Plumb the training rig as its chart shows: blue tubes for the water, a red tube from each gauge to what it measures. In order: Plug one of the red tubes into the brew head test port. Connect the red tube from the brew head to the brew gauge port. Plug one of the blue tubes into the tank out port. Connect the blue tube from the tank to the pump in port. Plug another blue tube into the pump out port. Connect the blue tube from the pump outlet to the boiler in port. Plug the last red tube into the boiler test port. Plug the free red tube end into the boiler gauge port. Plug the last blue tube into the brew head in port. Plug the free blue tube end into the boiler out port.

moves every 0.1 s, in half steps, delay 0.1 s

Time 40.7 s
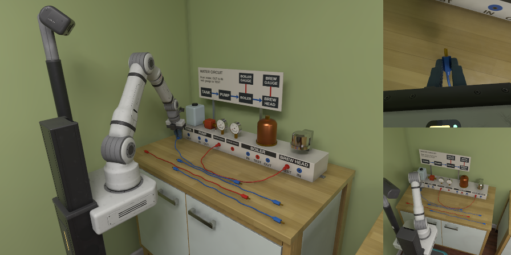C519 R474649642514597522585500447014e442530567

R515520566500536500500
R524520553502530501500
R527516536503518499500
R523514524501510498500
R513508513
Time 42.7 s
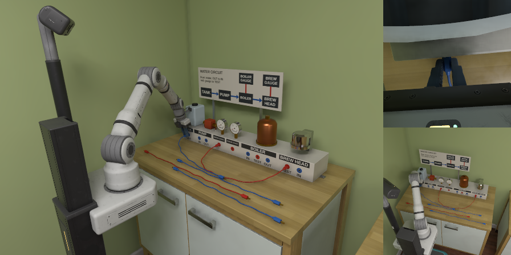C519 R485654661519597517568500426014e447545580

R522502518505500496500
R526502523505500496500
R527502524506500494500
R524502522
hold
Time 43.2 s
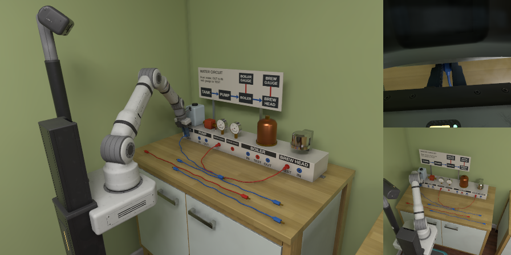C519 R486654662519597517568499426014e448546581

hold
R514502511504500498500
R505500503503500499500
R500500500
R498500496
R499500497
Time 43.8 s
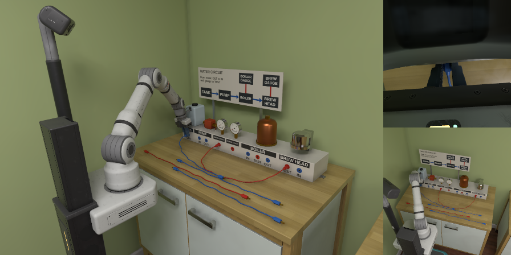C519 R486654662519597518568500427014e448545580

hold
R500500500
hold
hold
R500500500500502500518
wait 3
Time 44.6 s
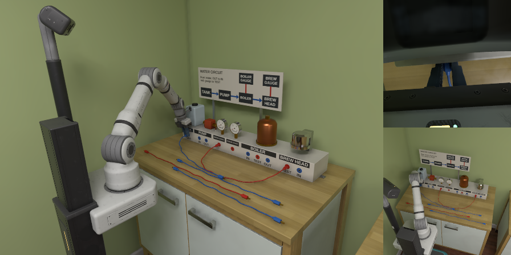C519 R486654662520596518567500426021e447545580

hold
hold
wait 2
R494478491
R487454480
R485434455500510500500
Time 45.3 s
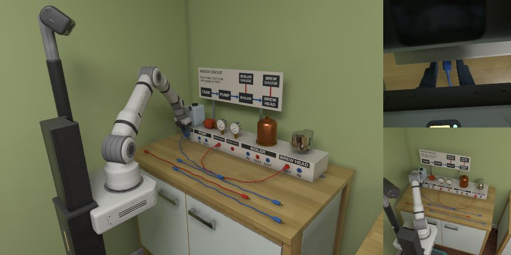C519 R485650661520596518567500426032e446542578

R494432430500520500500
R509450409500532500500
R522470396500538500500
R532490392497540501500
R536498393497540501500
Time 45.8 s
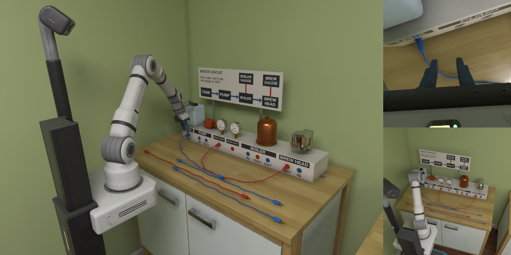C519 R488639639524596513546500411032e444527563

R538504394500542500500
R537506391500542500500
R537506391500542500500
R536506393497540501500
R538504394497540501500
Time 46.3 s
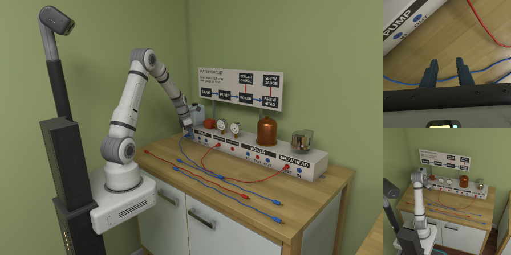C519 R497641611526596503511500401032e447521551

R538506394500542500500
R539508392500542500500
R541508393500542500500
R542508394498540499500
R541510396498540499500
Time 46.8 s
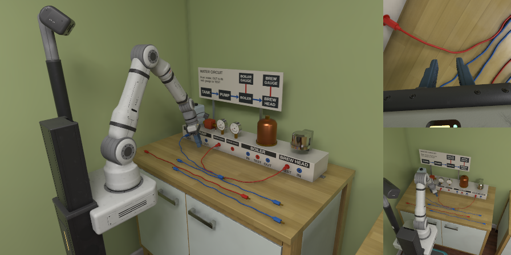C519 R506643587525597495478501402032e450518543

R541510396498540499500
R541512396500542500500
R542512394500542500500
R542512394500542500500
R541512396500540500500
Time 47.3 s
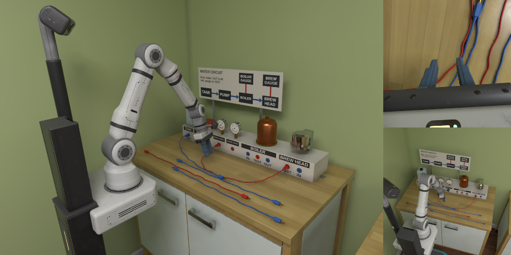C519 R518646558521597486442501418032e458517533

R541512401497540501500
R536510412497536501500
R530508425498530499500
R521504444500520500500
R514502462500512500500
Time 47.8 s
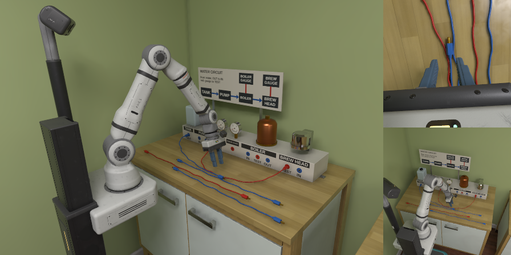C519 R526648537516597480422500438032e465518526

R509502482500506500500
hold
hold
R500498500
hold
R500508500498498499495
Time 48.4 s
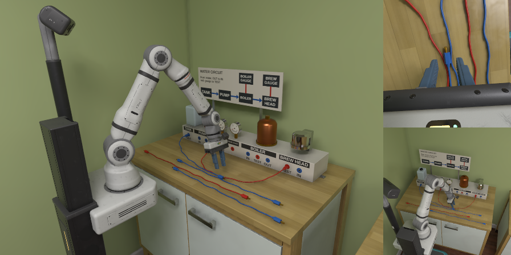C519 R527648535515597480420500440032e466518525

R499526502498494499500
R499544502500492500500
R499552502500492500500
R500548500500492500500
R499536502
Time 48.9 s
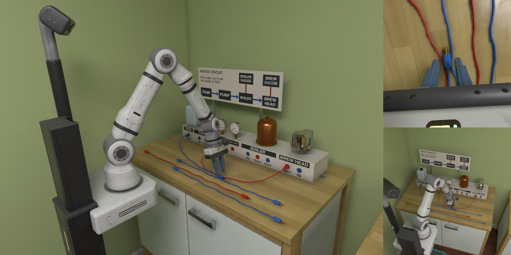C519 R527658535517596480424500435027e472523528

R500520500
hold
R500502500
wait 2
R500498500500500500473
hold
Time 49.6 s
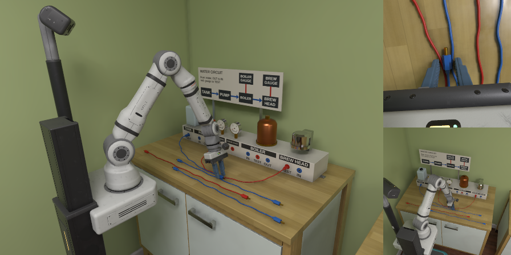C519 R527661535517597480424500435027e474524529

hold
hold
hold
hold
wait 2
R499476506500496500500
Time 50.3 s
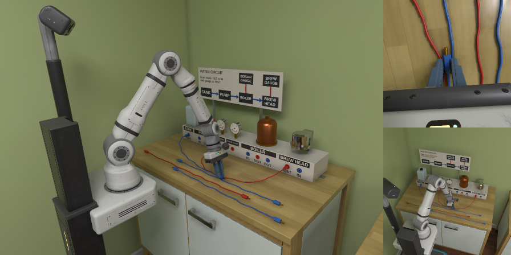C519 R527661535517597480424500435014e474524529

R495452516500490500500
R488434535500478500500
R479436553500466500500
R473448573500460500500
R466466585500458500500
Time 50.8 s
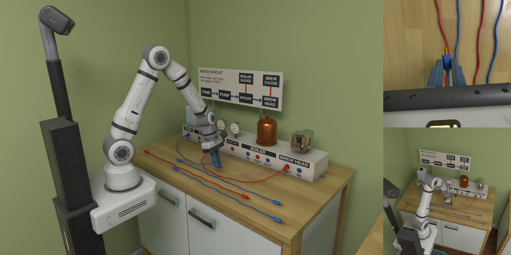C519 R523648545521596484440500420014e462517528

R462482592500458500500
R460494595502458501500
R460500595502458501500
R460502595500458500500
R460502595500458500500
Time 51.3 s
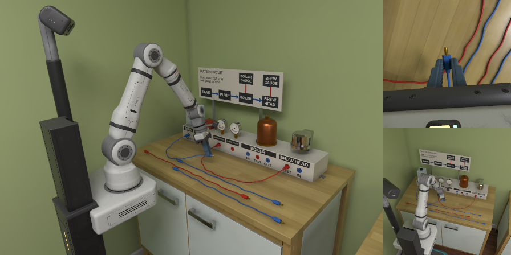C519 R513645569526596492473500404014e455516535

R460502595502460501500
R460504595502460501500
R460504595500458500500
R460502595500458500500
R458502594502458501500
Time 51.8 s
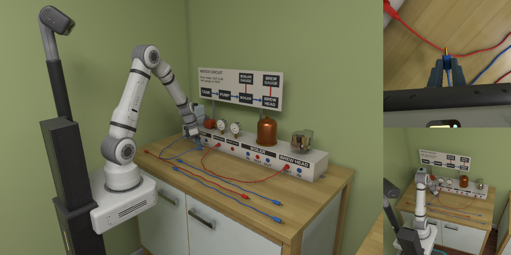C519 R504646591527596501505499400014e451518543

R458502594502458501500
R458502594500458500500
R461504596500458500500
R466506596502458501500
R479510598502458501500
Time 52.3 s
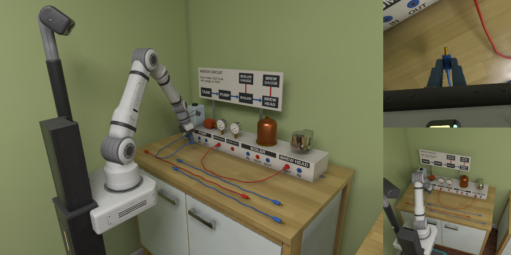C519 R493647617524596511544499410014e448523555

R493516595500460500500
R509520584500464500500
R521522568502470501500
R526518545503482499500
R522514528501492498500
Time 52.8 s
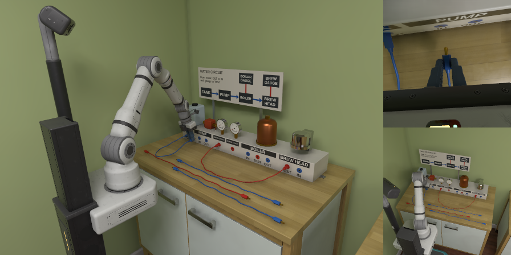C519 R495652637519596518567500426014e452532566

R513508513
hold
hold
hold
hold
R504498505
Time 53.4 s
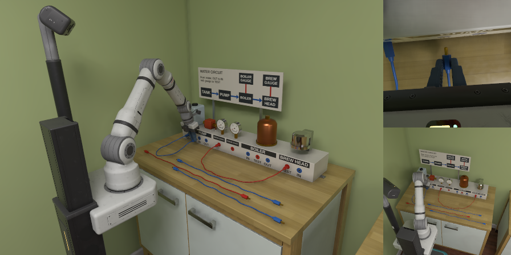C519 R497653638520596518568499427014e453534567

R508498510
R511498512502500501500
R511500512
R513500510
R511500512
